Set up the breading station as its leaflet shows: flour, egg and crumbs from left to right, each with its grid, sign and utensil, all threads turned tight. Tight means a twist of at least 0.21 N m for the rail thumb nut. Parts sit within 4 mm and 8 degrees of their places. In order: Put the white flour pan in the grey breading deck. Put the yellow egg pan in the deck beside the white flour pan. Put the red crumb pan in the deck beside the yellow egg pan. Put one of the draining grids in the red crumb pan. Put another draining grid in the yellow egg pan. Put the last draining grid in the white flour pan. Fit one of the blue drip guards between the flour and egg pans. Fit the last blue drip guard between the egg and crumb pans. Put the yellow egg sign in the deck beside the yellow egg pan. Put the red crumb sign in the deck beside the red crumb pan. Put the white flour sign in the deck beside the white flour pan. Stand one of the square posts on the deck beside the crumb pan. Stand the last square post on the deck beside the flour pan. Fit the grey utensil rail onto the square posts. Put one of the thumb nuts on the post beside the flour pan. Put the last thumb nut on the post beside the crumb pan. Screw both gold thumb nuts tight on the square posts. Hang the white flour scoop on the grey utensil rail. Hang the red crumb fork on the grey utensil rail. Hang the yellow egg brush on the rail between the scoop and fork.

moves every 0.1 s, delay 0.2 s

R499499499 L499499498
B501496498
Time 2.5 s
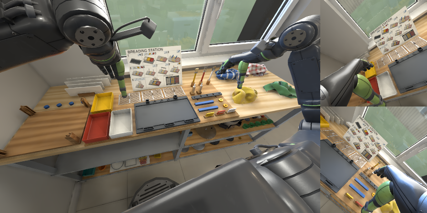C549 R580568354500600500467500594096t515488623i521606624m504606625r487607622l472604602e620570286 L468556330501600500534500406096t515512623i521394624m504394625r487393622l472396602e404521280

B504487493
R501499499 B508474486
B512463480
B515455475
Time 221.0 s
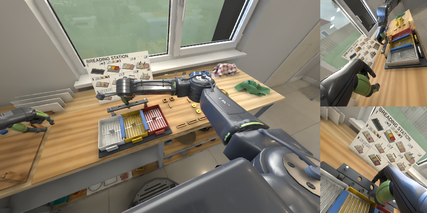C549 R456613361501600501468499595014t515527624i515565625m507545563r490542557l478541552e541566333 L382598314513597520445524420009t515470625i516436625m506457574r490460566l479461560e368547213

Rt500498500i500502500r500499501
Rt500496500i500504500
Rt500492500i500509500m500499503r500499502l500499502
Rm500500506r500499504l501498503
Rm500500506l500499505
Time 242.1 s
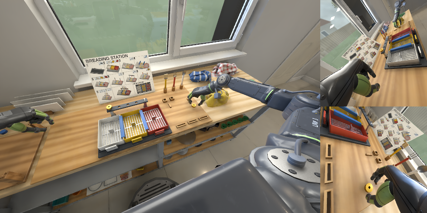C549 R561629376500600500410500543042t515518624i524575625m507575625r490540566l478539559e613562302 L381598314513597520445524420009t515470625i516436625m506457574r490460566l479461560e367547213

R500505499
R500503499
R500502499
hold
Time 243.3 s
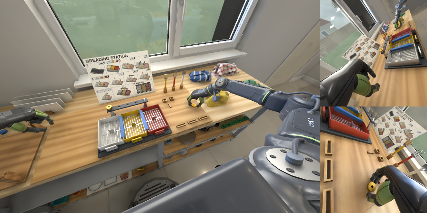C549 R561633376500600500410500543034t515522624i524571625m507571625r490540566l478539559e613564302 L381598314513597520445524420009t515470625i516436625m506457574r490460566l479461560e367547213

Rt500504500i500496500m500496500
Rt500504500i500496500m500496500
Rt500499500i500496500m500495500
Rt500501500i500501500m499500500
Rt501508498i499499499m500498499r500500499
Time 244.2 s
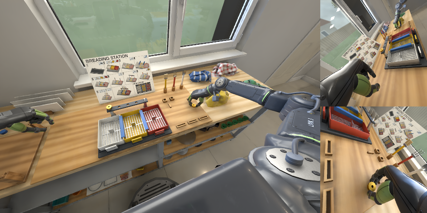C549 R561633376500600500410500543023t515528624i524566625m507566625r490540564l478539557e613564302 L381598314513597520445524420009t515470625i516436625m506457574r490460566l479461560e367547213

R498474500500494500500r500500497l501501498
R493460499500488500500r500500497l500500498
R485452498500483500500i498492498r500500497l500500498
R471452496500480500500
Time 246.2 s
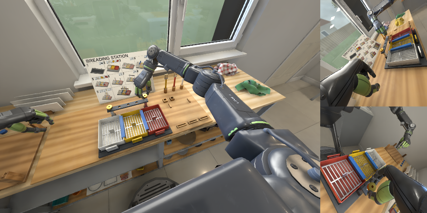C549 R480603368500600499428500430022t515528624i523565625m506565625r490542556l478542551e547560334 L382598314513597520445524420009t515470625i516436625m506457574r490460566l479461560e368547212

hold
hold
hold
hold
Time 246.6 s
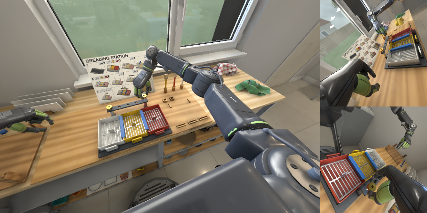C549 R479603368500600500428500430022t515528624i523565625m506565625r490542556l478542551e546560334 L382598314513597520445524420009t515470625i516436625m506457574r490460566l479461560e368547212

hold
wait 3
R502501500
R502503500
R502504499499500500500
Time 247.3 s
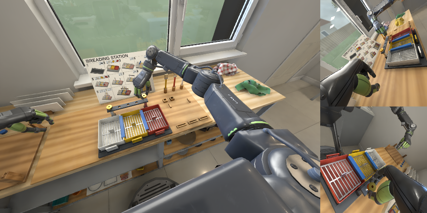C549 R479603368500600500428500430022t515528624i523565625m506565625r490542556l478542551e546560334 L382598314513597520445524420009t515470625i516436625m506457574r490460566l479461560e368547212

R502504499
R502504499
R501504499
R501504499
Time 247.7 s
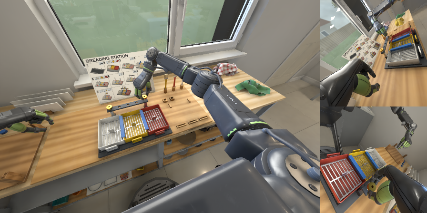C549 R480605368500600499428499430022t515528624i523565625m506565625r490542556l478542551e545561334 L382598314513597520445524420009t515470625i516436625m506457574r490460566l479461560e368547212

R501504499
R502504499
R502503499
R502503500
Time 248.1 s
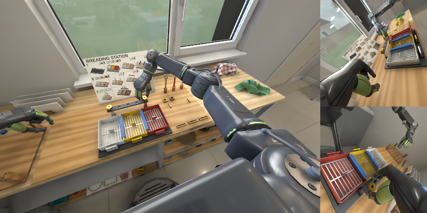C549 R480607368500600499428499430022t515528624i523565625m506565625r490542556l478542551e545563334 L382598314513597520445524420009t515470625i516436625m506457574r490460566l479461560e368547212

Rt500516496i499492497r500501500
R501502499
hold
hold
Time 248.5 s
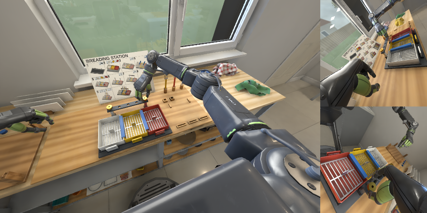C549 R480608368500600499428499430022t515528624i523565625m506565625r490542556l478542551e545563334 L382598314513597520445524420009t515470625i516436625m506457574r490460566l479461560e368547213

hold
Lt500504501i500494502m500500504
Lt499517502i500484502m499496520
Lt500531501i502470501m498475542
Lt500535497i506469498m499452542
Lt501525496i505478497m500444526
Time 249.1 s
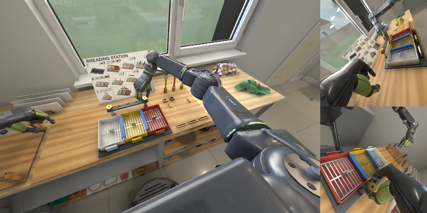C549 R479608368500600499428499430022t514528624i523564625m506565625r490543556l478542551e545563334 L381598314513597520445524420019t515476626i516428627m506457582r490460566l479461560e368547213

Li506489497m502466507
Lm502483501
Lm501494500
L502498500499499500500t500495501i500504500m500507500
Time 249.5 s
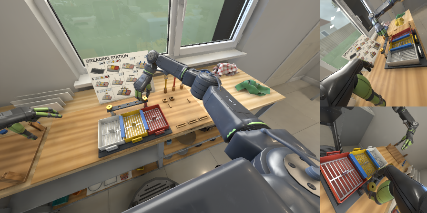C549 R479608368500600499428499430022t514528624i523564625m506565625r490543556l478542551e545563334 L382598314513597520445524420096t515511623i522396625m505400626r490460566l479461560e368547213

L506497503499494500500t500489502i500509500m500511500
L510495506498488500500t499485501m500511500
L515496510497483499500t499488500i500505498m500511500
L518497513497479499500t500490500i500507499m500511500
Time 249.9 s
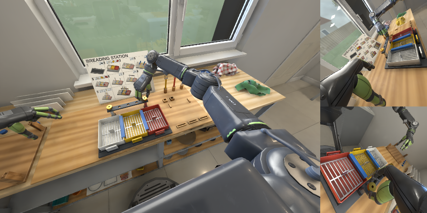C549 R480608368500600499428499430022t514528624i523564625m506565625r490543556l478542551e545563334 L382597314513597520448523418088t516507624i523404627m506403626r490460566l479461560e368546213

L520498514498478499500t500489500i500510500m500512500
L519498513498479499500t500489500i500512500m500512500
L519499513498479499500t500491500i500511500m500505500
L519499514498478499500t500493500i500505500m500506500
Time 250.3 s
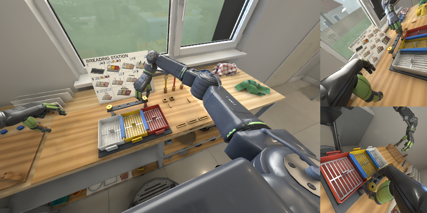C549 R479608368500600499428499430022t514528624i523564625m506565625r490543556l478542551e545563334 L389596320509598519473521406060t515491625i523415626m506417626r490460566l479461560e368544214

L519498514498477499500t500498500i500505500
L520498515498476499500t500497500
L521498517498475499500t500495499i500504499m500503499
L522498517498475498500t500498500i500501500m500500499
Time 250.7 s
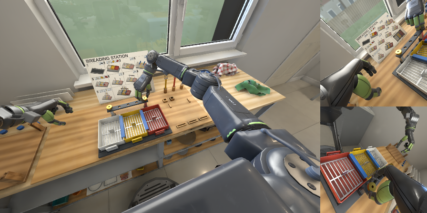C549 R479608368500600499428499430022t514528624i523564625m506565625r490543556l478542551e545563334 L397596325505598518504517402041t515482625i523425626m506426626r490460566l479461560e368539222

L522498516498475498500i500499500
L522498516497475498500m500499500
L522499516497476499500
L522499516497476499500
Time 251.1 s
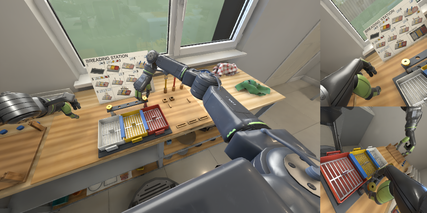C549 R479608368500600499428499430022t514528624i523564625m506565625r490543556l478542551e545563334 L406596332501599515540513409037t515479625i523427625m506427625r490460566l479461560e372534241

L522499516497475498500
L522500516497475498500e532493545
L521501515497476499500
L521501515497476499500
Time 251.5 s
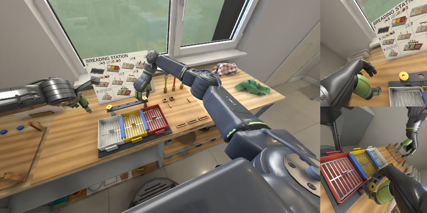C549 R479608368500600499428499430022t514528624i523564625m506565625r490543556l478542551e545563334 L415596339499599510571508430038t515479625i523426625m506427625r490460566l479461560e383531261

L522503516497476498500
L520505515497477498500
L518506513497478499500
L515509511498480499500
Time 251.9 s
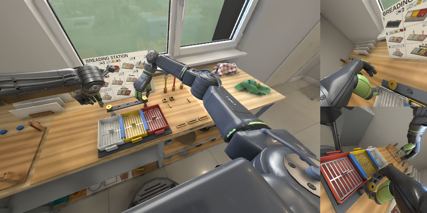C549 R479608368500600499428499430022t514528624i523564625m506565625r490543556l478542551e545563334 L424597346498600505592504460038t515479625i523426625m506427625r490460566l479461560e398531278

L512510508498483499500
Rt502517495 L507510504498486499500e521508513
L503508501499490500500e513505507
L500503500500496500500
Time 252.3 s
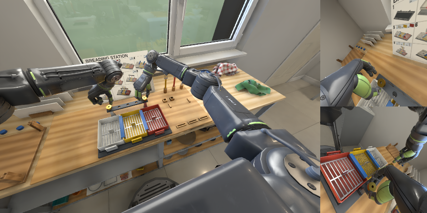C549 R479608368499600499428499430022t514528624i523564625m506565625r490543556l478542551e545563334 L431601351499600501599501490038t515479625i523426625m506427625r490460566l479461560e411536288

hold
hold
hold
hold
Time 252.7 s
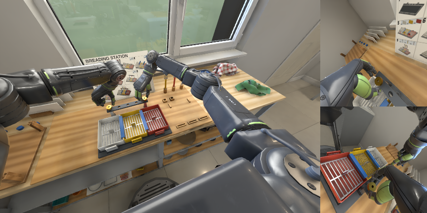C549 R479608368499600499428499430022t514528624i523565625m506565625r490543556l478542551e545563334 L432604352499600500600501499038t515479625i523426625m506427625r490460566l479461560e414538290

hold
L499499499
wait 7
L499503498
L499507497501499500500
L499510498
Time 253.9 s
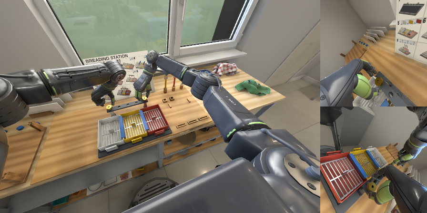C549 R479608368499600499428499430022t514528624i523565625m506565625r490543556l478542551e545563334 L431604352499600500600501498038t515479625i523426625m506427625r490460566l479461560e414538290

L499509499
L500507499
L500506499
L500504499
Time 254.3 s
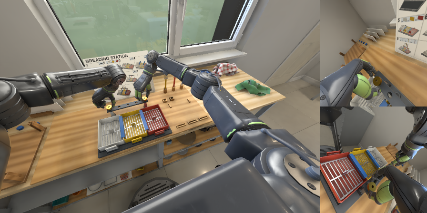C549 R479608368499600499428499430022t514528624i523565625m506565625r490543556l478542551e545563334 L431607351499600501600501499038t515479625i523426625m506427625r490460566l479461560e414540290

hold
hold
L500499499
hold
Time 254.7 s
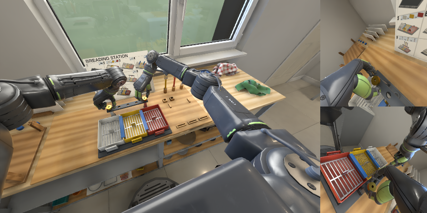C549 R479608368499600499428499430022t514528624i523565625m506565625r490543556l478542551e545563334 L431610351499600501600501499038t515479625i523426625m506427625r490460566l479461560e414541290

hold
Rt501515496 Lt500494500i500505500m500504500
hold
Ri499493498m500493497 Lt500494499i500505500m500504500
Rt501514496 Lt500495500i500505500m500504500
Rm500493498 Lt500495500i500505500m500504500
Lt500501500i500502500m500504500
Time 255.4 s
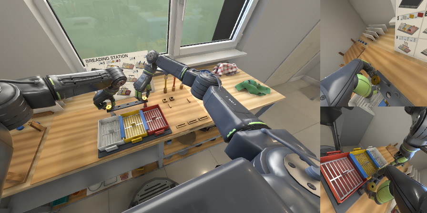C549 R479608368499600499428499430022t514528624i523565625m506565625r490543556l478542551e545563334 L431610351499600501600501499027t515473624i523432625m506431625r490460566l479461560e414541290

Lt500497499m500501500
Lt501490497i500503499m500502499r500499498l500500498
Lt501484496i499506498m500504498r500500497
Lt501485496i499507498m500506498r500500497l501500497
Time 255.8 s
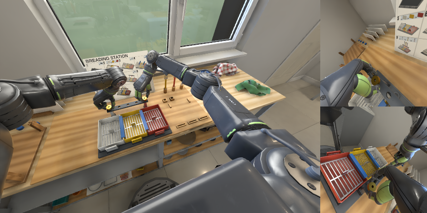C549 R479608368499600499428499430022t514528624i523565625m506565625r490543556l478542551e545563334 L431610351499600501600501499025t515473625i524434626m506434625r490460566l479461560e414541290

R501501499500512499500 L500499499500512500500i499508498r500500497
R501501499500533499500e539504500 L500500500501534500500r500500497l501499497
R502501498500547500500 L500500499501547500500m500506498r500500497
R502500498500549500500 L500500498500548500500r500500497l500500498e467489476
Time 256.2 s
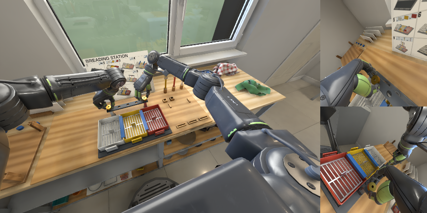C549 R479608368500600499419500441022t514528624i524564625m506565625r490543556l478542551e547564334 L431610351499600501599501485022t515471624i524434625m506434625r490460562l479461556e412541289

R501500498500547500500 L499500499500546500500r500499497l500500498
R500500498499543500500t503514497i499494499 L499500500500543500500
R500500498499541501500 L499500500500541500500e475499477
R500501498500540500500 L499500500501540500500r499499498l500499499
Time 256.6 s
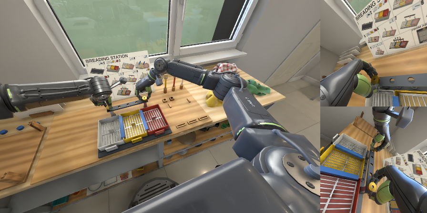C549 R479608368501600500400501507022t513528624i524564625m506566625r490543556l478542551e567564332 L431610351500600501565501424022t515471624i524434625m506434625r490459558l479460553e398536280

R501501498500540499500 L499500500501540500500
R501501499500540499500 L500500499500540500500e486498483
R500501499500537500500 L500500500500537500500r500498499l500499499
R501500499500533500500 L500500500500532500500
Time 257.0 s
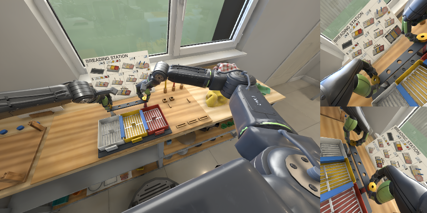C549 R479608368500600499422500563022t514528624i524564625m506566625r490543556l478542551e572560331 L431610351499600501510501400022t515471624i524434625m506434625r490458557l478459552e388537271

R501500499499530499500 L500499500500530499500
R501501499499529499500 L501499500500530499500
R500501499500531499500 L501499500500531500500e495529500
R501500499500531498500 L501499500500531500500e497540502
